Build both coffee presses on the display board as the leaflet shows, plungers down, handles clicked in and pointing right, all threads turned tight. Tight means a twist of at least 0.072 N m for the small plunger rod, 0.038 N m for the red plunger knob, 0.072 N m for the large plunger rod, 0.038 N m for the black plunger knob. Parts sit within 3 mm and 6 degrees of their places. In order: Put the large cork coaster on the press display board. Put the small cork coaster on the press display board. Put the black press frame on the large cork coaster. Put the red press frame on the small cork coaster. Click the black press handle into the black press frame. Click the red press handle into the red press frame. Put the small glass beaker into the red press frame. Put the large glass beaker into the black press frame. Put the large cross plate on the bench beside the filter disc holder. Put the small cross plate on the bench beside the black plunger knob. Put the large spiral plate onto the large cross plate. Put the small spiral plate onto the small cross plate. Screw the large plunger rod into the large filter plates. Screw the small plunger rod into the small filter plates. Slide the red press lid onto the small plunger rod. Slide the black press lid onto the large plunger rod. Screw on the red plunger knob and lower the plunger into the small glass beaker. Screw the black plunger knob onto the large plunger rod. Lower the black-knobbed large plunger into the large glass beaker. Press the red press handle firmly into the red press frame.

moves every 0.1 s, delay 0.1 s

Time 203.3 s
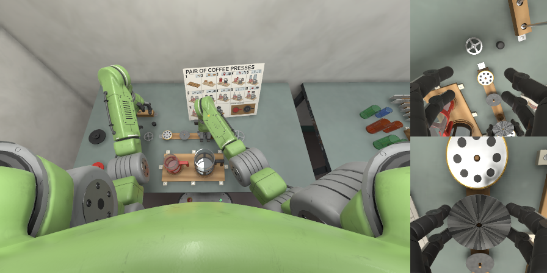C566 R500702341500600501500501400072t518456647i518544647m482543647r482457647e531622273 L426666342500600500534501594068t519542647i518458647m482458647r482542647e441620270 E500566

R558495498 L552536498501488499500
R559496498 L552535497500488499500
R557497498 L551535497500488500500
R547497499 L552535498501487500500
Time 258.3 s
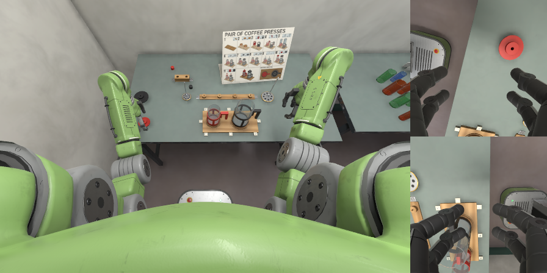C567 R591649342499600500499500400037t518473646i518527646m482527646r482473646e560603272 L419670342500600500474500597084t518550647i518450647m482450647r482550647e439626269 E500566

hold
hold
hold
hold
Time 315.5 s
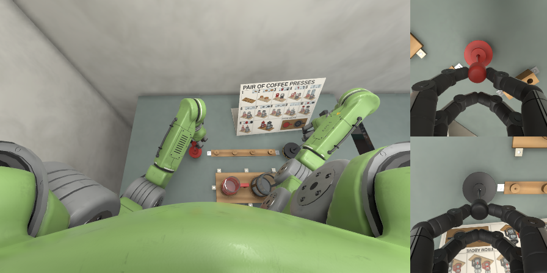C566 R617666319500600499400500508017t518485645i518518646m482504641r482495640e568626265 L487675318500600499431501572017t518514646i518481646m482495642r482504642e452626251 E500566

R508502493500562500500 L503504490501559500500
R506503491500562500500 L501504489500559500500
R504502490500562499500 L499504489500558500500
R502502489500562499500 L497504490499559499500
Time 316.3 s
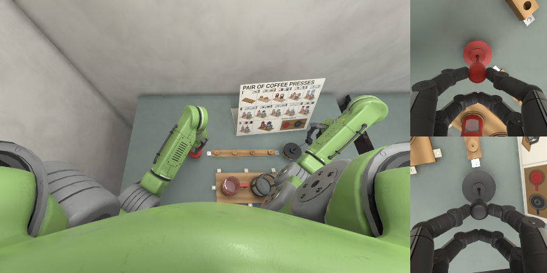C566 R620667313499600501524500597017t519485645i518518646m482504641r482495640e569632263 L488675311499600500577501564017t518514646i518481646m482495642r482504642e449622245 E500566

R492503492499561500500 L491504496499558500500
R491503494499562500500 L490504497499559500500
R491502496499562500500 L490504499499559500500
R491503498499558500500 L490504501499559500500e499497497
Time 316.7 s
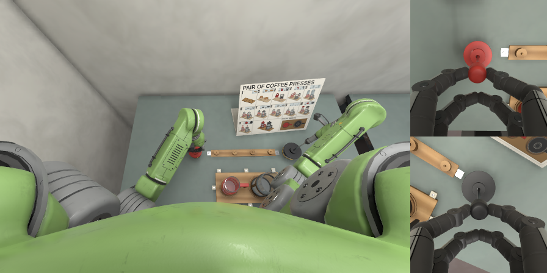C566 R618667310500600501589500545017t519485645i518518646m482504641r482495640e566633261 L485675310499600501599501487017t518514646i518481646m482495642r482504642e447619242 E500566

R494503499500538500500 L491504503499559500500
R497503499500516500500 L492504504499555500500
Re498492498 L495504502499536501500e501500502
hold
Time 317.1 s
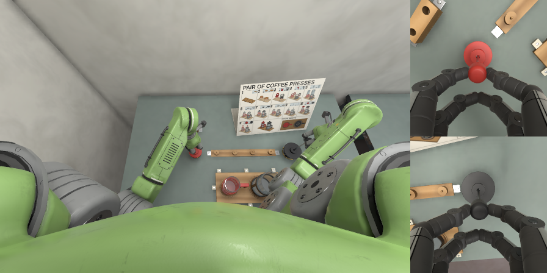C566 R616667310501600501600500492017t519485645i518518646m482504641r482495640e564633260 L481675311501600501559500419017t518514646i518481646m482495642r482504642e447616241 E500566

L499504499
hold
R500502498
R500498498 L499500499
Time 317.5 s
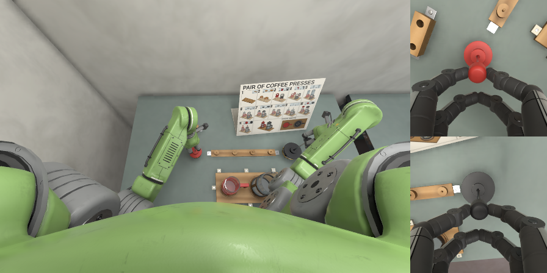C566 R616667310501600501600500492017t519485645i518518646m482504641r482495640e564633260 L481675311501600501549501413017t518514646i518481646m482495642r482504642e447617242 E500566

R500495499499497500500 L500496498499496500500
R503496500499476500500 L502496497500476500500
R507497500500454500500 L505496495500454500500
R508498500500441500500 L507498494500442501500
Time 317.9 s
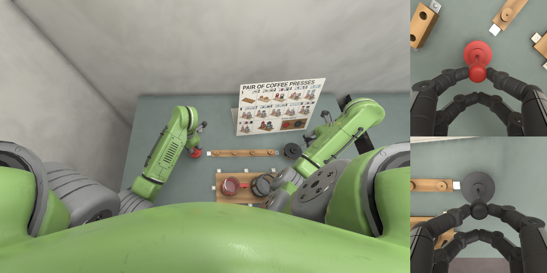C566 R616666309500600500599500514017t519485645i518518646m482504641r482495640e564631259 L481674310500600501566500425017t518515647i518481646m482495642r482504642e447617241 E500566

R508498502501439500500 L508499495500439500500
R506499504501439500500 L508500498500439500500m500534475r500466474
R505498506500439500500 L508500500500439500500
R503499508500439499500 L508499502500438500500
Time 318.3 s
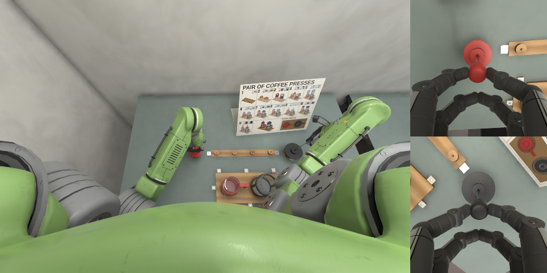C566 R620666311499600500554500584017t519485645i518518646m482504641r482495640e566627261 L485674309500600500600500501017t518515647i518481646m482495642r482504642e447621242 E500566

R502498509501439500500 L507499504500438500500
R500498508501438500500 L506500505500439500500
R498498508500439500500 L504500506501439500500
R495499507500439500500 L502500507500439500500
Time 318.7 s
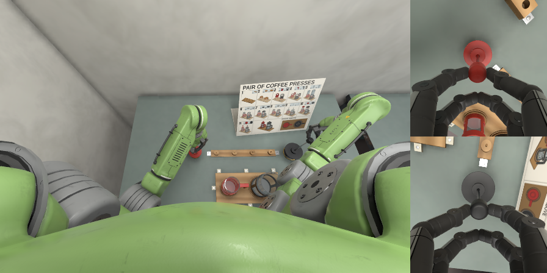C566 R621665314499600500471500596017t519485645i518518646m482504641r482495640e567623262 L488674311500600500564501577017t518515647i518481646m482495642r482504642e449625245 E500566

R493499506501438500500 L501499508500438500500
R491499505501438500500 L499499509500438500500
R491499504500439500500 L496499509500439500500
R490498502500439499500 L494499507500439500500
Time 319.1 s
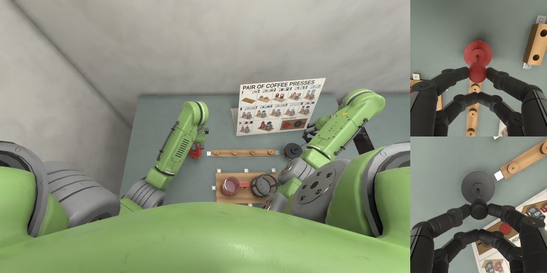C566 R618666317499600500408499539017t519485645i518518646m482504641r482495640e567619263 L488674315500600499481501598017t518515647i518481646m482495642r482504642e451629249 E500566

R490498500501439500500 L493499506500439501500
R490498497501439500500t500537477i500446454 L492499504500438501500
R490499495500439500500 L491499503500439500500
R491499494500439500500 L490500501500439500500
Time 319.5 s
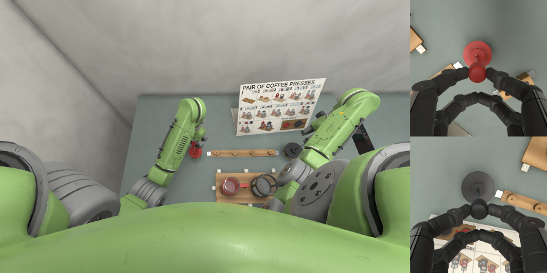C566 R615665317500600500410500455017t519485645i518518646m482504641r482495640e564616261 L486674317500600499413500549017t518515647i518481646m482495642r482504642e452632252 E500566

R492499493500439500500e492483492 L489500499500439500500
R494498491500438500500e493489491 L490500497500438500500e497504495
R495499490500438500500e494497492 L491499495500438501500e496502494
R498499490500439500500e495504493 L492500493500439501500t500467481i500549465e496502493
